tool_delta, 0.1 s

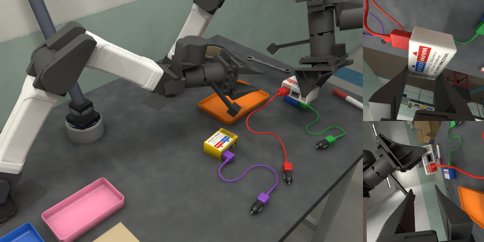R 195 494 785, 91 16 38, -15 99 -6, 45. L 333 524 789, 18 91 -36, 73 12 67, 54. Camera 672, 0 62 78, 100 -1 0

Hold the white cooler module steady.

R498498508501498498500 L500500500500500500490
